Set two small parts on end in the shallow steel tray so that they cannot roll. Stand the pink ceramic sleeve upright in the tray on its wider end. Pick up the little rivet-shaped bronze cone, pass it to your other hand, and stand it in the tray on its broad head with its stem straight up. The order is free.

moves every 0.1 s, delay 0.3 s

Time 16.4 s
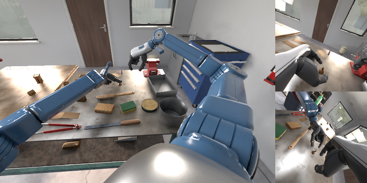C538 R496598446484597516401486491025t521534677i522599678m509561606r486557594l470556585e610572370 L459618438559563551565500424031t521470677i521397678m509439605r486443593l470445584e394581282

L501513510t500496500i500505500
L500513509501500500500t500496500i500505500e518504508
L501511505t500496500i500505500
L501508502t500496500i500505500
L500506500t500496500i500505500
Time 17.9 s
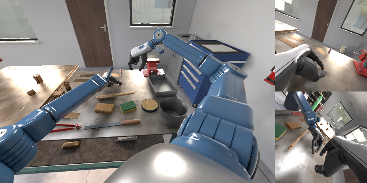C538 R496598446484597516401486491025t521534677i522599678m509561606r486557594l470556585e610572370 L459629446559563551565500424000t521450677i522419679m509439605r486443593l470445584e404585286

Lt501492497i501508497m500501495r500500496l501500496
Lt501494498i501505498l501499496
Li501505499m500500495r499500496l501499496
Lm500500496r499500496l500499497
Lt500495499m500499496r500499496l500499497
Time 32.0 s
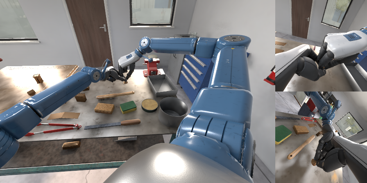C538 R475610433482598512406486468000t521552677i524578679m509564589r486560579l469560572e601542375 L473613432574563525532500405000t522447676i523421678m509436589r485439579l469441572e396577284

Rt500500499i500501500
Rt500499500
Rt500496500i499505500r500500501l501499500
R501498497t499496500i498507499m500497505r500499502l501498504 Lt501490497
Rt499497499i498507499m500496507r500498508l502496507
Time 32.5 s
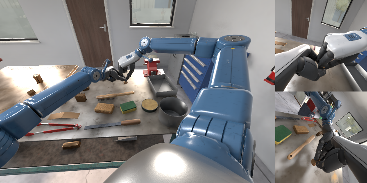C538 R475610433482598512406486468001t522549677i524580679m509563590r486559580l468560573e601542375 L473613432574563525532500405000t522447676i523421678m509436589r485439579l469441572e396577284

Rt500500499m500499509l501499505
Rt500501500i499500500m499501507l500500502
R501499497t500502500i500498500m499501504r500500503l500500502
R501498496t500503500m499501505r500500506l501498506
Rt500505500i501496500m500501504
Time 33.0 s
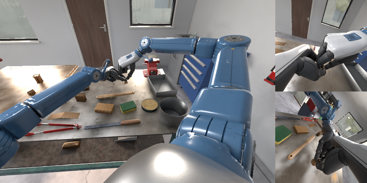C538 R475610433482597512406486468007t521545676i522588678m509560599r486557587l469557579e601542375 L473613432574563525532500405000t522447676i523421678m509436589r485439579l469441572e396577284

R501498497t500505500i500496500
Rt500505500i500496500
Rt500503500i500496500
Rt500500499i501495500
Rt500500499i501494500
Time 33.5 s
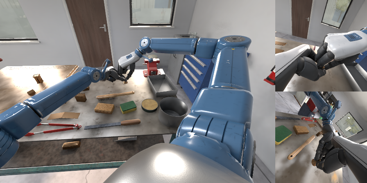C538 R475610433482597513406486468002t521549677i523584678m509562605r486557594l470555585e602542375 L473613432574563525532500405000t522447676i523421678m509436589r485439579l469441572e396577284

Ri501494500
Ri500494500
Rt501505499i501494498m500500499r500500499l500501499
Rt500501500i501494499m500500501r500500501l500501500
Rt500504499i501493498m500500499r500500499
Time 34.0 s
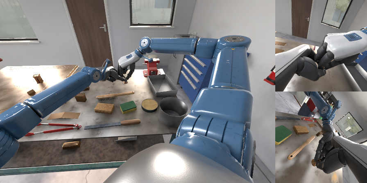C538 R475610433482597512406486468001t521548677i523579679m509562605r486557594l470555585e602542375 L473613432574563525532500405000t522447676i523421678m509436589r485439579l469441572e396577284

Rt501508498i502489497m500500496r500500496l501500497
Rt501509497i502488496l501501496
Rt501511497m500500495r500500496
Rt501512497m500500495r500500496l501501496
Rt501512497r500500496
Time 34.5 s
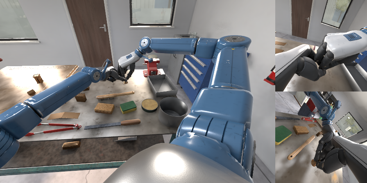C538 R475610433481597512406486468000t521548677i523575679m509562602r486557591l470556583e602542375 L474613432574563525532500405000t522448676i523421678m509436589r485439579l469441572e396577284

Rm500500496r500501496l500501497
Rm500500496r500501496l500501497
Rt502512497m500500496r500501496l500501497 Lt500490498
Rm500500496r499501496l500501497
Rm500501496l500501497
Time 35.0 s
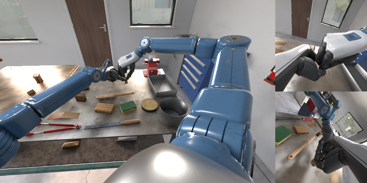C538 R475610433481597512406486468000t521548677i524574678m509562595r486558585l470558577e602542375 L474613432574563525532500405000t522448676i523421678m509436589r485439579l469441572e396577284

Rr499502498
Rt501506499i501496499m500501500r500501500l500500499
Rt499500500i500501500m500499502r500499501l500499502
Rt500499500
Rl501500501
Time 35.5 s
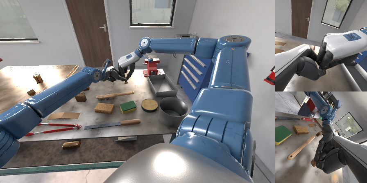C538 R475610433481597512406486468000t521548677i524573678m509563589r486559580l469559573e602542375 L474613432574563525532500405000t522448677i523421678m509436589r485439579l469441572e396577284

Rt501499499i500501500
Ri499502501
Rt500496499i499507501m500500501r500500501l501500501
Rt500493500i499512499m500500507r500499503l501498505
Rt500491500i498517498m500500507r500499508l500499505
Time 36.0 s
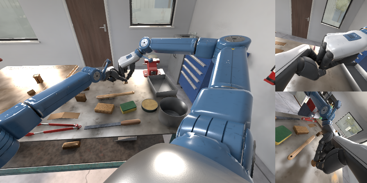C538 R475610433481597512406486468001t521546677i524574679m509562591r486558581l469559574e602542375 L474613432574563525532500405000t522448677i523421678m509436589r485439579l469441572e396577284

R501498497i498520497m500500504l499500504
Rt500498500i498512499m500500503r500499504l500500502
Rt500501500i499502501m500500503r500500503l500500502
Rt500502500m500500503r500500503l501500502
Rt500503500i500498501m500500503r500500503l501500502
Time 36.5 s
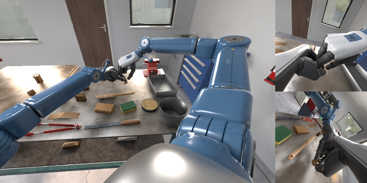C538 R475610433482598512406486468020t521536676i522593676m509562598r486557589l468558580e602543375 L473613432574563525532500405000t521448677i523422678m509436588r485439579l469441572e395577283

Rt500503500i500498501m500500503r500500503
Rt500503500m499500503l500499501 Lt502489497
Rt500503500m499500503l500499501
Ri500499500
Ri500495499m500501501l501499502
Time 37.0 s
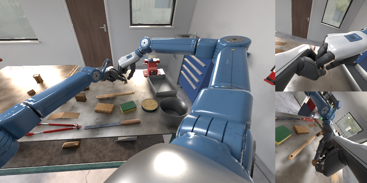C538 R475610433481597512406486468016t521540676i521592678m509561603r486557594l469557583e602543375 L473613432574563525532500405000t521448677i523422678m509436589r485439579l469441572e396577284

Rt500504500i500494499
Ri500495500
Rt500504500i501498500
Ri501498499r500501499l500500499
Rt500506499i501493498m500500496r500501497l500500497
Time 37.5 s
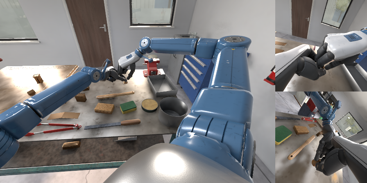C538 R475610433482597512406486468009t521544676i522587678m509562605r486557594l470556585e602543375 L473613432574563525532500405000t521447677i523422678m509436589r485439579l469441572e396577284

Rt500501500i500498500m500499500r500501500l501500500
Rt500503500i500499501m500500501r500500501l500500501
Rt500498500i500498501m500500502
Ri500496500
Ri500494500
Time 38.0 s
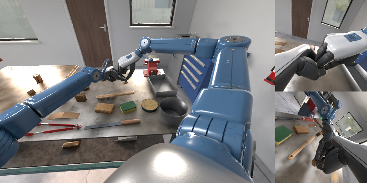C538 R475610433482597512406486468003t522548676i523584678m509561604r486558593l470556584e602543375 L473613432574563525532500405000t522447677i523422678m509436589r485439579l469441572e396577284

Ri501494500l501500500
Ri501493499
Rt500501500i501496499
Rt500505499i501493498m500500499r500500498l500500499
Rt500501500i501496499m500500501r500499500l500499500
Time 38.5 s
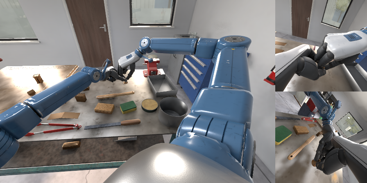C538 R475610433482597512406486468004t522546676i523580679m509562605r486557594l470556584e602542375 L473613432574563525532500405000t522448677i523422678m509436589r485439579l469441572e396577284

Ri501495499m500500501
Rt500503499i501494498m500500499r499500500l501500500
Rt500508498i501490497m500500496r500501496l501501497
Rt501510498i502488496m500499495r500500496l501501496
Rm500500495r500500496l501501496
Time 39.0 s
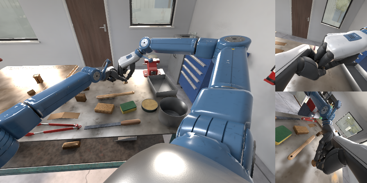C538 R475610433482598512406486468002t522547676i523579679m509562606r486556594l470555584e602542375 L474613432574563525532500405000t522448677i523422678m509436589r485439579l469441572e396577284

Rm500500495r500500496l501501496
Rt501508498i502489497m500500496r500500496
Rm500500496r500501496l500501497
Rt501509497i502488496m500500496r500501496l500501497
Rm500500496r500501496l500501497
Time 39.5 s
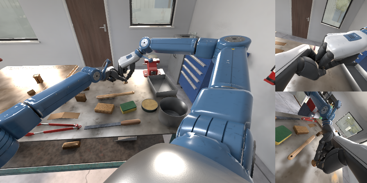C538 R475610433482598512406486468000t522549676i523577678m509562598r486557587l470557578e602542375 L473613432574563525532500405000t522448677i523422678m509436589r485439579l469441572e396577284

Rm500500496r500501496l500501497
Rm500501496r499501497
Rt501510498r499502498l500501498
Rm500502498 Lt500494498i501505498
R502498498500500500500 Lt501500500i500501500
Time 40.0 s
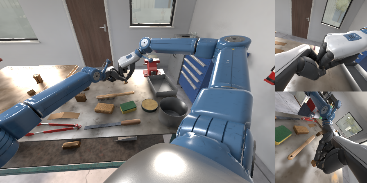C538 R475610433482597512406486468000t522549676i524576678m509562591r486558581l469559574e602542375 L474613432574563525532500405000t522448677i523422678m509436589r485439579l469441572e396577284

Rr500502499 Lt500501500i500499500
L499498497
L498498497
hold
L497498497t500502500i500497500
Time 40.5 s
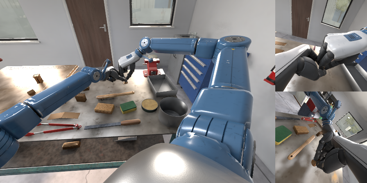C538 R475610433482598512406486468000t522550676i524576678m509564589r486561580l469559572e602543375 L473613432574563525532500405001t522450678i523420678m509436589r485439579l469441572e396577284

L497498497t500506499i499493499m500502504r500501502l501502503
L492498495t499502499i499497500
L487498493t499503499i499495500m500503505r500500504l501503504
R508496500500501500500 L481498491t499504500i499495500m500503506r501501505l501503504
R520494503 L480497491500500500500t500507500i499492500m499500509l500501507
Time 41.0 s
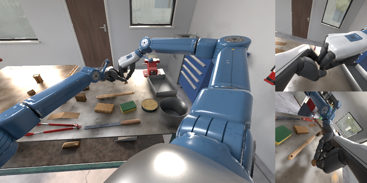C538 R475610433482598512406486468000t522550676i524576678m509564589r486561579l469559572e602543375 L472613432574563525532500405007t522454677i523415678m509437591r486440581l469442574e394577283

R530494505500503500500 L482496492500499501500t500509500i499490500m499499507r500504505l500500506e492498495
R531495505500504500500 L487495493t500510500i499490500m499498505r500503505
R529496504499506500500e512554491 L490494494499499502500t500509500i500491500m500500503l501500503
R529497503499507499500 L488495494499499502500m500500503r500500503
R533499504500508498500 L486492493499498503500r499499502
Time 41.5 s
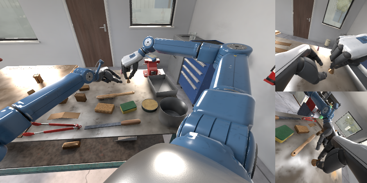C538 R484609436481597513405486471000t522550677i524575678m509564589r486561579l469559572e609561372 L463613429573563526533500406020t521463677i521404678m509439602r486444589l469444582e388577279

R540497506500510498500 L481488491498496504500
R549498508500513498500 L477482490497495506500r500499502
R555498510500515498500e510535478 L476481489497494508500e490473497
R557498511500516498500e510527479 L478482490497495508500e494473497
R557498512500516498500e510521480 L482486491497496506500e497479498
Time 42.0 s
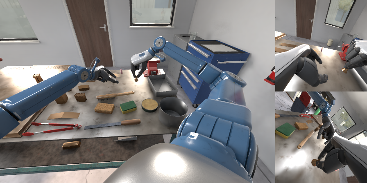C538 R499608439482597515403485484000t522550677i524575678m509564589r486561579l469559572e613585365 L456610426569567527537500407031t521470677i522397678m509439605r486444593l470444585e384572276

R557499512499516498500 L488491493498497504500
R557499512499516497500 L494495496499499502500
R552505511500515497500
R538521507500511498500
R523533504500507498500 L500498499
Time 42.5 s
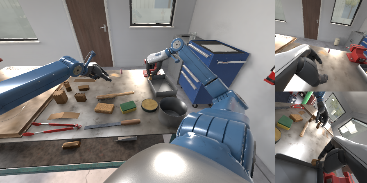C538 R527609446486597519402484511000t522550677i524575678m509564589r486561579l469559572e617603353 L445603423559575530545500411031t521470677i522397678m509439605r486443594l470444585e378560273

R510531501 L500498499
R503522499e502505494
R500512498e502501497
R500507498
R500502498
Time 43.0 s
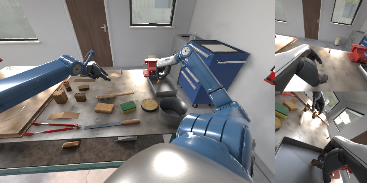C538 R545620450491598520405486528000t522550677i524575678m509564589r486561579l469559572e619613344 L444603423559576529545500411031t521470677i522397678m509439605r486443594l470444585e378560273

hold
hold
hold
hold
hold
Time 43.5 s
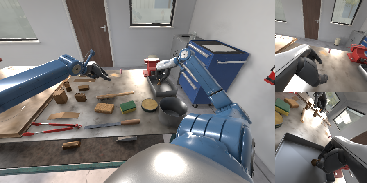C538 R545624450492598520405486528000t522550677i524575678m509564589r486561579l469559572e620614343 L444603423559575529545500411031t521470677i522397678m509439605r486443594l470444585e378560273

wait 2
R500499498501500500500t502507498i501493498
Rt500502500i500498500
Rt500499500i500501500
R500498499t500501500i500499499 L500499499
R500497499t500500499i500499499
R500494499t500501500
R500483498t500498500i500502500
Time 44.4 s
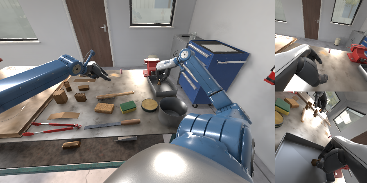C538 R545624450492598521405486528000t521549677i524577679m509564589r486561579l469559572e620614342 L444603423559575529545500411031t521470677i522397678m509439605r486443594l470444585e378560273

R499470499t500494500i499507500m500499502r500499501l500499501
R493459502500501500500t500490500i498515500m500497505r500498506l501498505
R484457506499502500500t500490500i498514500m500496507r500498505l500498504
R470468512498503500500t501491500i499512500m500499509r500498509l501498508e495465528
R458483518497504499500t500491500i499510500m500500506l500499505e494459530
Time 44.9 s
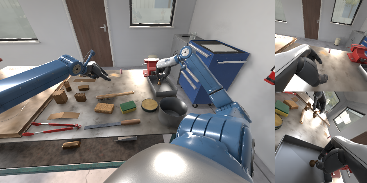C538 R545619450492597521405486528004t521546677i523579678m509564589r486561580l469559572e620612344 L444603423559575529545500411031t521470677i522397678m509439605r486443594l470444585e378560273

R452494521497505499500t500490500i499510500m500500504r500499506l500500504e492456530
R451497521498505500500i500508500m500500503l501500502e490454529
R452499520498505500500t500497500i500504500m500500503r500500503l501500502
R454499519499505501500t500501500m500500503l501500502
R459498517500505501500m500501503l500500502
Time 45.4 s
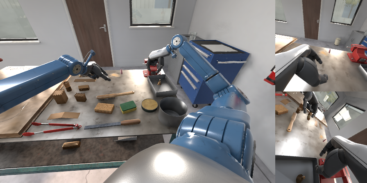C538 R528606457495599516406489534029t521530677i521600678m509561600r486557591l469556581e617594358 L444603423559575529545500411031t521470677i522397678m509439605r486443594l470444585e378560273

R465499515500505502500t500502500l500499501
R469499514500504502500t500501500
R469499514500504502500
R467498514500504501500
R466498515499504501500
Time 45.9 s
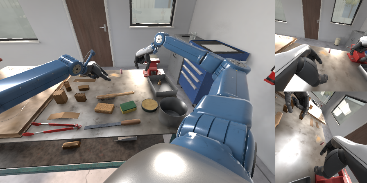C538 R504606468498599511410493543033t521529677i521604678m509562605r486557594l469556584e608557372 L445603423559575529545500411031t521470677i522397678m509439605r486443594l470444585e378560273

R462499516499505501500
R459499518499505501500
R455500519499505501500 L501498498
R453500521499505501500
R454506520499506500500e434488518
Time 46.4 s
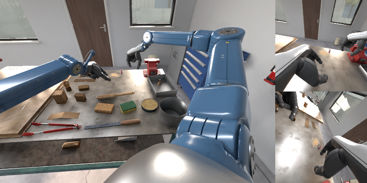C538 R486606476499600506413496549032t521529677i521604678m509562605r486557594l469555584e587530381 L445603423559576529545500411031t521470677i522397678m509439605r486443594l470444585e378560273

R458515518498506500500e437498516
R470521512499505500500
R487523505500504500500
R498516501501503501500
R502508498
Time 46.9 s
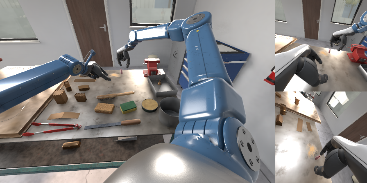C538 R466609486500600501417500556032t521529677i521604678m509562605r486557594l469555584e562524388 L445603423559575529545500411031t521470677i522397678m509439605r486443594l470444585e379560273

hold
L499499498
hold
hold
hold
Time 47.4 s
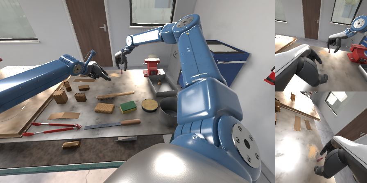C538 R462617487500600500419500559032t521529677i521604678m509562605r486557594l469555584e556526389 L445603422559576529545500411031t521470677i522397678m509439605r486443594l470444585e378560273

R500498498 L501498498
R500498499t500502500i500497500
R498499503t500503499i500496499
R497502508t501507499i501493499m500500496r500500496l501501497
R495506511t500503500i500497500m499500500r499500500l501500500
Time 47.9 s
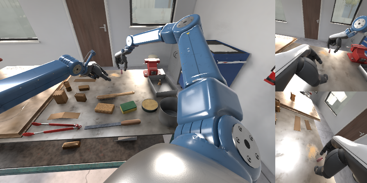C538 R462617487500600500419500559032t521529677i521604678m509562605r486557594l469555584e557527389 L445603423559575529545500411031t521470677i522397678m509439605r486443594l470444585e379560273

R496510513t500500501i500499500r500500501
R497512511t500504500i500496500m500500499r500500499l500500499
R498513508t499502500i499498500m500500501r500500501l500500501
R498512503t499504500i499497500
R500511501t500504500i500497500
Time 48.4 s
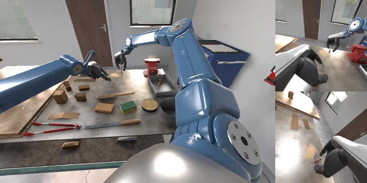C538 R460621494500600500419501559024t522534677i522598678m509561604r486557593l470555583e550532392 L445603422559575529545500411031t521470677i522397678m509439605r486443594l470444585e379560273

R500508499i500496500m500501501
R501505498t500504500i500496500e489506502
R500501497t500504500i500496500
R500499497i500496500
Rt500504500i500496500
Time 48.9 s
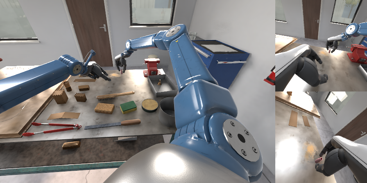C538 R460627495500600500419500559016t521540676i522593678m509562605r486557594l470555585e547536393 L445603422559575529545500411031t521470677i522397678m509439605r486443594l470444585e379560273

R501499498i500496500
Rt500504500i500495500
Rt500504500i500495500
Rt500504500i500495500
Rt500504500i501495500
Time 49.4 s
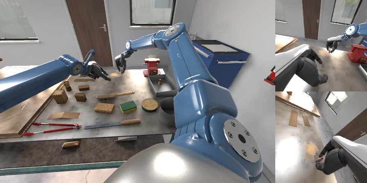C538 R459628495500600500419500559007t522546676i522587678m509562605r486557594l470555585e547535393 L445603422559575529545500411031t521470677i522397678m509439605r486443594l470444585e379560273

Rt500504500i501495500
Rt500502499i500497499r500500499
Rt500506498i500494498m500500497r500500497l501501497
Rt500509497i501491497m500499495r500500496l501501496
R500495498m500500495r500500496
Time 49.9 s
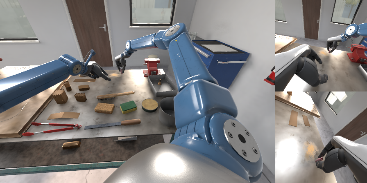C538 R459627495500600500419500559001t522549677i523582679m509562605r486557594l470555585e547535393 L445603422559575529545500411031t521470677i522397678m509439605r486443594l470444585e379560273

R500482498t501510497i502490497m500500495r500500496l501501496
R502468496m500500496r500500496
R509455491499501500500m500500496r500501496l500501497
R519453485m500500496r500501496l500501497
R531463477m500500496r500501496l500501497e539489491
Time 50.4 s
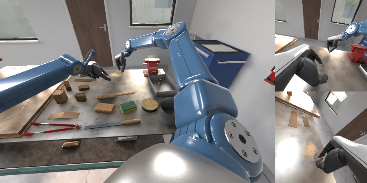C538 R459624495500600500419500559000t522550676i523581678m509562599r486557588l470557579e547534392 L445603422559575529545500411031t521470677i522397678m509439605r486443594l470444585e379560273

R541478469499501500500m500500496r500501496l500501497e555502490
R546491466m500500496r499501497l500501497e560511488
R546496466499501499500e558521487 L501499499
R544499467m500501497r499502498e553526486
R542499468498501499500
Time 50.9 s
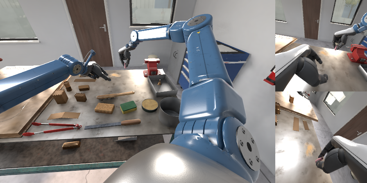C538 R473607486499600501421499561000t522551676i523581678m509562592r486558582l469559574e566526387 L445603423559575529545500411031t521470677i522397678m509439605r486443594l470444585e379560273

R540498469
R538498470498501499500
R537499471
R536500471
R535500472e521556484
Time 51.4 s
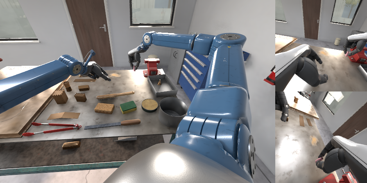C538 R496607469499600502422498563001t522551676i523581678m509564589r485560580l469559573e602546376 L445603423559575529545500411031t521470677i522397678m509439605r486443594l470444585e378560273

R537500471498500498500e517550482
R541500468498501498500e517545478
R544499466
R546499465 L500498498
R546499465497500498500
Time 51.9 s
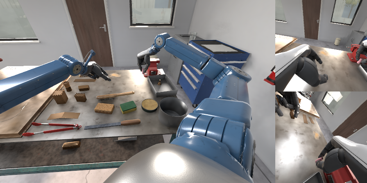C538 R512607457498600502423498564000t522551676i523581678m509564589r485560580l469559573e613575367 L445603423559575529545500411031t521470677i522397678m509439605r486443594l470444585e378560273

R547499465497501498500
R546502465e510528472
R544509467498501497500 L500499498
R537520472
R523534483
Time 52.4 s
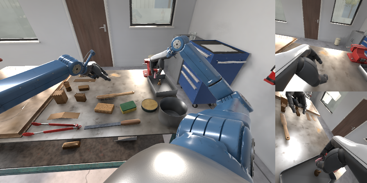C538 R538607438498600501425497566000t522551676i523581678m509564589r485560580l469559573e621606347 L444603423559575529545500411031t521470677i522397678m509439605r486443594l470444585e378560273

R510540492
R503534497
R501522498
R500512498500500500500
R500506498
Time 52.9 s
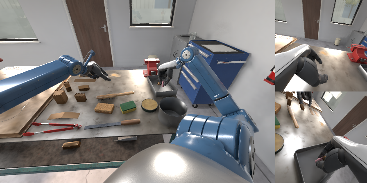C538 R548622431500600500425500566000t522551676i523581678m509564589r485560580l469559573e623617335 L444603423559575529545500411031t521470677i522397678m509439605r486443594l470444585e378560273

R501502498
hold
hold
hold
hold
